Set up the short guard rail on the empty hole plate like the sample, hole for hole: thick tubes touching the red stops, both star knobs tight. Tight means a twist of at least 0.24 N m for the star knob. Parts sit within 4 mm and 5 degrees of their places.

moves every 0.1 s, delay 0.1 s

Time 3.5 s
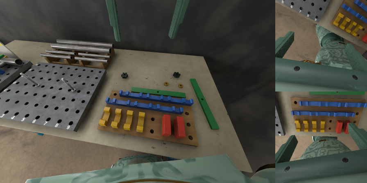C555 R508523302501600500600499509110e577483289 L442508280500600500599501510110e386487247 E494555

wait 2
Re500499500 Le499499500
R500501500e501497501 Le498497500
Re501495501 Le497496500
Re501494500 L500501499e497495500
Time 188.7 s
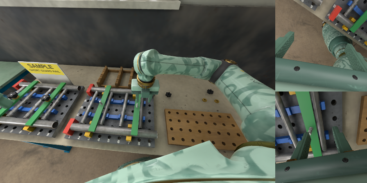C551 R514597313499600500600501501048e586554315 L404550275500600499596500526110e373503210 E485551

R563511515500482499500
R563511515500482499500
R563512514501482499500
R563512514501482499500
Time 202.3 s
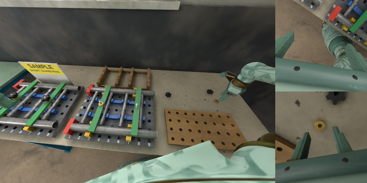C551 R643624335500600500568500573048e635539270 L404551275500600499596501526110e373503210 E485551

R500500499
hold
hold
R498508499500501500500
R497516499
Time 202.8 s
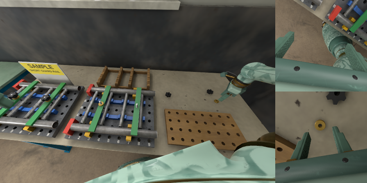C551 R643624335500600500569500573048e635539270 L404551275500600499596501526110e373503210 E485551

R498519499
R500518500500500501500
R500516500
R500513499
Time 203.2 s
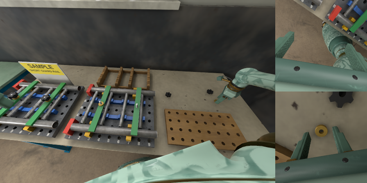C551 R642632335499600500569501572048e634543271 L404551275500600499596501526110e373503210 E485551

R500507499
hold
R500500500
hold
R500499500500500500460
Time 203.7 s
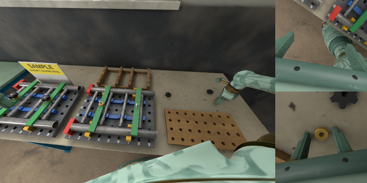C551 R642635335499600500569500572048e633545272 L404551275500600499596501526110e373503210 E485551

R500499500500500500460
R500500500500500500472
hold
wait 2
R500490500
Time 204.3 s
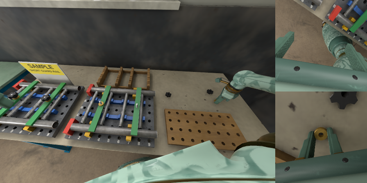C551 R642635335500600500569500572026e633545272 L404551275500600499596501526110e373503210 E485551

R498481499
R489474497
R476473496
R461477493
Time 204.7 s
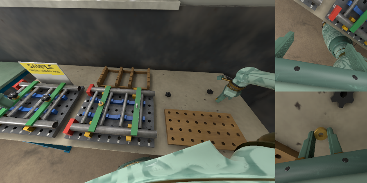C551 R640628335500600500569500572026e635541270 L404550275500600499596501526110e373503210 E485551

R449483491
R443485490
R441486490
R442487489
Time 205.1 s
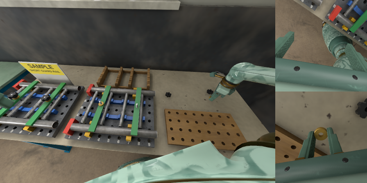C551 R620620331500600500569500572026e636535267 L404551275499600499596501526110e373503210 E485551

R441487489
R442487490
R441487490
R441487490
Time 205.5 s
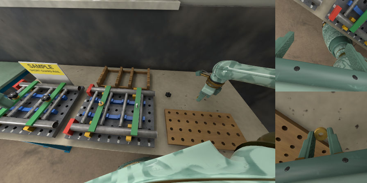C551 R595614327500600500569500572026e635539270 L404551275499600499596501526110e373503210 E485551

R442487489e485525526
R443487489e481524530
R441487490e475524535
R442487490e469522537
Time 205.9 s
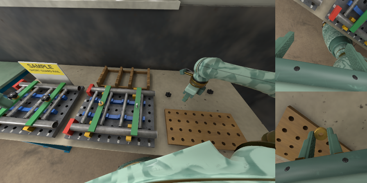C551 R569608322500600500569500572026e628549281 L404550275499600499596501526110e373503210 E485551

R442486490
R442487489
R442487489
R442487489
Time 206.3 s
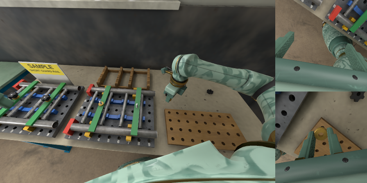C551 R544603318500600500569499573026e612557298 L404550275499600499596501526110e373503210 E485551

R443486489
R445487489e448497527
R448489490500500502500
R455495492
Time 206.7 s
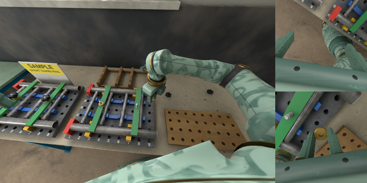C551 R519597314501600501569499573026e589556313 L404550275499600499596501526110e373503210 E485551

R465501493
R479508496
R490511498
R498509499
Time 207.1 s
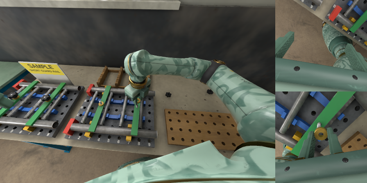C551 R503597311500600501569500573026e574555318 L404551275500600499596501526110e373503210 E485551

hold
hold
hold
R500502499499500499500
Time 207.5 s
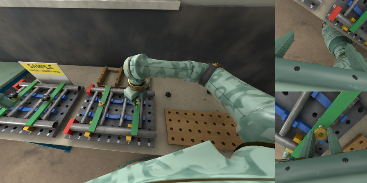C551 R503600311499600501569500573026e574558317 L404550275500600499596501526110e373503210 E485551

R501504498
R501504498
R501505499e500508498
R501505500
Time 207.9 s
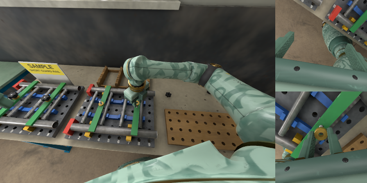C551 R503601311500600500569500573026e574558317 L404550275500600499596501526110e373503210 E485551

R500504500
R500502500
hold
hold
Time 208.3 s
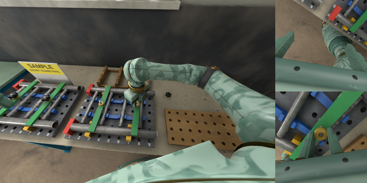C551 R503603311500600500569500573026e574560316 L404550275500600499596501526110e373503210 E485551

hold
R501506500
R501513500
R500514500
R500512500
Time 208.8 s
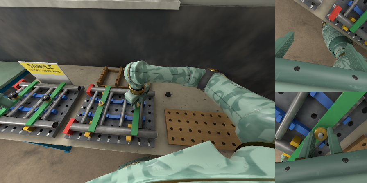C551 R503607311500600500569500573026e574563315 L404550275500600499596501526110e373503210 E485551

R501507499
hold
R500500500
hold
R500500500499500500514
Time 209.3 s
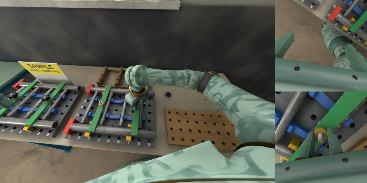C551 R503609310500600500569500573026e574565314 L404550275500600499596501526110e373503210 E485551

hold
hold
hold
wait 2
R500486499
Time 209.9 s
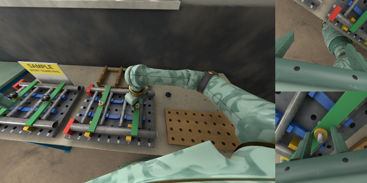C551 R503609311500600499569501573040e574565314 L404550275500600499596501526110e373503210 E485551

R502473500500499500518e499481507
R510470506501491500500e507481505
R519475512500481500500e516486501
R528490518500473499500e525500494
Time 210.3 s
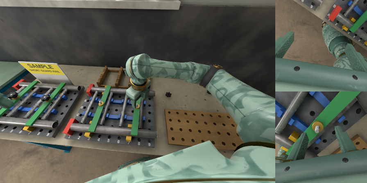C551 R506599312500600500561500579058e576559316 L404550275500600499596500526110e373503210 E485551

R534504523500468499500e529514487
R537511524500466500500e530521483
R537513524501465500500e528521481
R537514524501465499500e524520481
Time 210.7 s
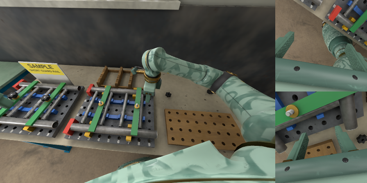C551 R520600322500600499517501598058e587563311 L404550275500600499596500526110e373503210 E485551

R537513524501465499500e521520480
R537514524501465499500e520515481
R537514524501466499500e519510483
R537513524501466500500
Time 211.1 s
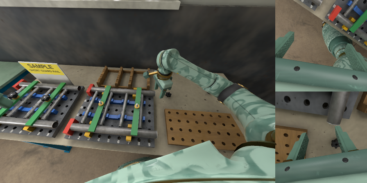C551 R536606333500600499465501594058e597571303 L404550275500600499596500526110e373503210 E485551

R536513524501466500500
R536515523501466499500
R534516521501468499500e506510487
R528519518501473500500
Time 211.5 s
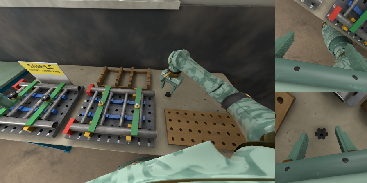C551 R552612343500600499423500564058e602576296 L404550275500600499596500526110e373503210 E485551

R522521514501479500500
R512520508501488499500
R504516503
R500510500
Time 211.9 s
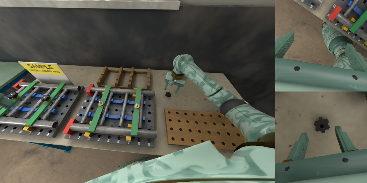C551 R559621348500600500409500542058e602582292 L404550275500600499596501526110e373503210 E485551

hold
hold
hold
R500508500500502501500
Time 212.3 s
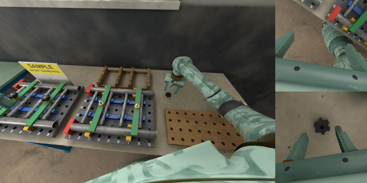C551 R559622348501600500409500542058e601583291 L404550275500600499596501526110e373503210 E485551

R500517501500504501500
R500519501
R500518500500501500500
R500516500e493510495
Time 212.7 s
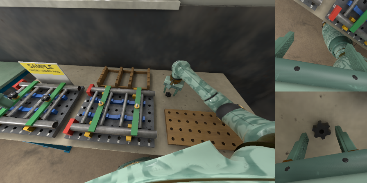C551 R559629348500600500411500545058e599586289 L404550275500600499596501526110e373503210 E485551

R500513500e494509495
R500507499
hold
hold
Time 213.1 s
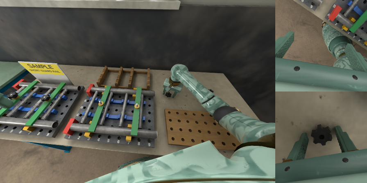C551 R559633348500600500411500545058e597589287 L404550275500600499596501526110e373503210 E485551

hold
R500500500500500500460
R500500500500500500460
R500500500500500500460
R500499500500500500490
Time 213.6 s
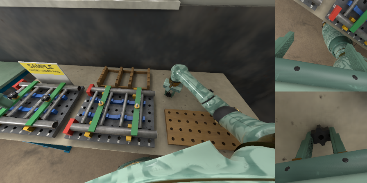C551 R559634348500600500411500545034e597589287 L404550275500600499596501526110e373503210 E485551

R500499499500500500490
R500499499500500500490
hold
R500500500
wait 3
R500490500
R499479500
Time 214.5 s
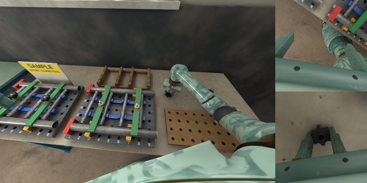C551 R559634348500600500411500545034e597589287 L404550275500600499596501526110e373503210 E485551

R496468498500498500500
R490462496500496500500
R476460493500491500500
R461461488499485500500
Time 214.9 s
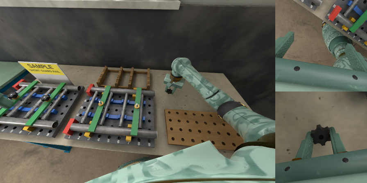C551 R557621348500600501410499543034e600583292 L404550275500600499596501526110e373503210 E485551

R452469485499481500500
R446476483499479501500e480480527
R443483481500478501500e473482526
R442487481500478501500
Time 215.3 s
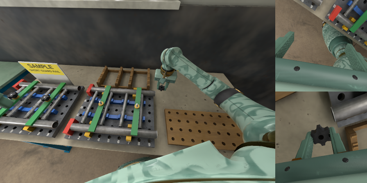C551 R538608342500600500402500518034e595574303 L404550275499600499596501526110e373503210 E485551

R441489481500478501500e461489521
R441489481500478500500e457489519
R442488481500477501500e453490515
R442489481500477501500e452489512
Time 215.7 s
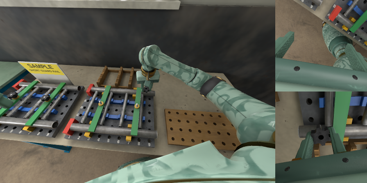C551 R513603334500600500401500485034e578569312 L404550275499600499596501526110e373503210 E485551

R442489481500478501500
R442489481500478501500
R442489481500478501500e447488500
R442489481500478501500
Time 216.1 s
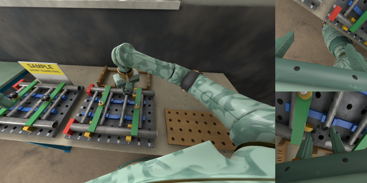C551 R487598326500600500412500452034e556564316 L404550275499600499596501526110e373503210 E485551

R445490482500478501500
R448492483500480501500
R455497485501483501500e457494483
R464503488501486502500e468497484
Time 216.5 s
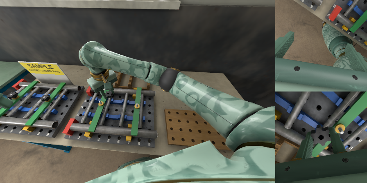C551 R463594319501600499432500427034e532559312 L404550275499600499596501526110e373503210 E485551

R478509493500491502500e481505488
R491512497500496501500
R498508500
hold
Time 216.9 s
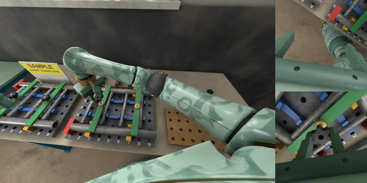C551 R453597315500600499443499418034e522560306 L404550275500600499596501526110e373503210 E485551

R500500499
hold
hold
hold
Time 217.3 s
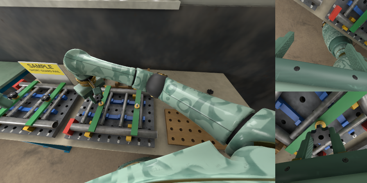C551 R452598315500600499443499418034e522561306 L404550275500600499596501526110e373503210 E485551

R501502500
R501504501
R501505501501500500500
R500505500
R500505499
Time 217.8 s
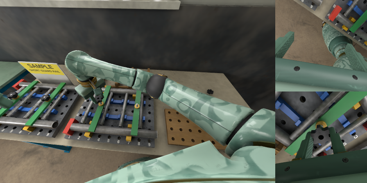C551 R453600316500600500444500417034e522562306 L404550275500600499596501526110e373503210 E485551

R500505499
R501503500
hold
hold
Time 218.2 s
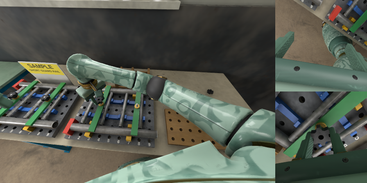C551 R453602315500600500444500417034e523563305 L404550275500600499596501526110e373503210 E485551

hold
R500503500
R500506500
R500507500
R501506500
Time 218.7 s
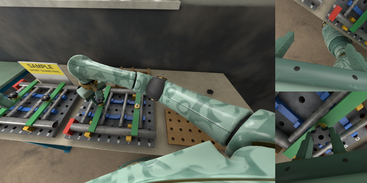C551 R452603316500600500444500417034e522564305 L404550275500600499596501526110e373503210 E485551

R501504500
hold
hold
R500503500500523499500
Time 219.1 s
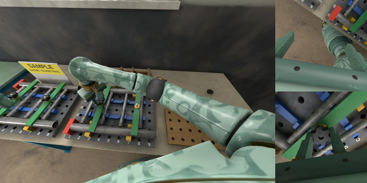C551 R452605316499600500444500417034e523565305 L404550275500600499596501526110e373503210 E485551

R500503500500546499500
R500503500499554500500
R500503500499555500500
R500503500499555500500e502496503
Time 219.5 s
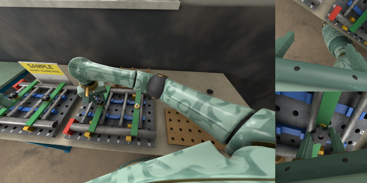C551 R452605316500600501405500468034e523562306 L404550275500600499596501526110e373503210 E485551

R500502500499555500500
R500502500499555500500
R499502499499555501500
R499502499499555501500
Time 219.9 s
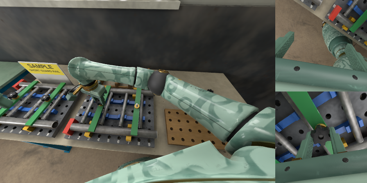C551 R453605316500600501412500548034e524559308 L404550275500600499596501526110e373503210 E485551

R499502500499555501500
R499502500499555501500
R498502500499555500500
R498502500499555500500e500494501
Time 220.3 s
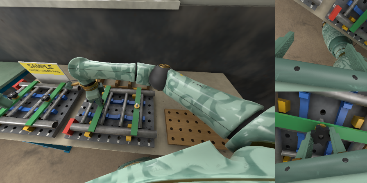C551 R453605316500600500475500597034e524554310 L404550275500600499596501526110e373503210 E485551

R498502500499555501500
R498502500499555500500
R498502500499555500500
R498502500499556501500
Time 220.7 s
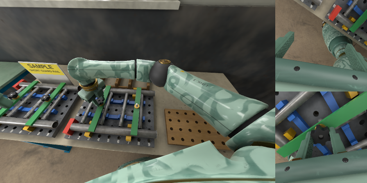C551 R453605316501600501554499584034e524550311 L404550275499600499596501526110e373503210 E485551

R498502500499555501500
R498502500499555501500
R498502500499556501500
R498502500499556501500
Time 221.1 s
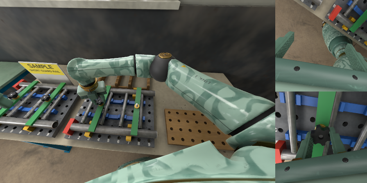C551 R453605316501600501598499517034e524545312 L404550275500600499596501526110e373503210 E485551

R498502500499551501500
R499502500499532501500
R499502500500512501500
hold
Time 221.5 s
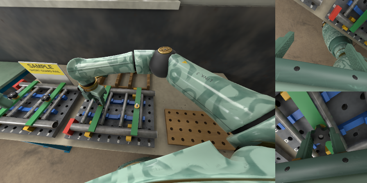C551 R453605316501600500592499460034e524540312 L404550275500600499596501526110e373503210 E485551

hold
R499502500500500501518
hold
hold
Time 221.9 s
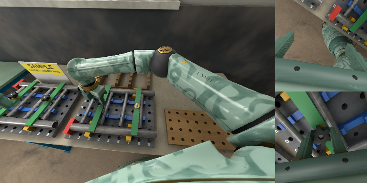C551 R453605316501600500591500459050e524540312 L404550275500600499596501526110e373503210 E485551

hold
R500499500500497500500
R500499500500479500500
R500500500500459500500
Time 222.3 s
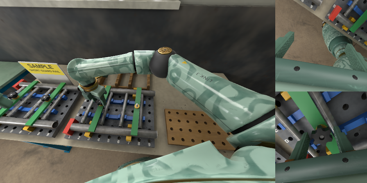C551 R452605316500600500594500465052e524541312 L404550275500600499596501526110e373503210 E485551

R501500500500450500500
R501499500500449500500
R500499500501449501500
R500500499501449501500
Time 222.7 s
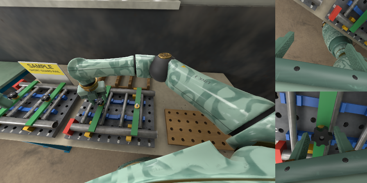C551 R453605316500600500593500538052e524545311 L404550275500600499596501526110e373503210 E485551

R501500500501450500500
R501500500501449499500
R500499500500449500500e499513496
R500500499500449500500
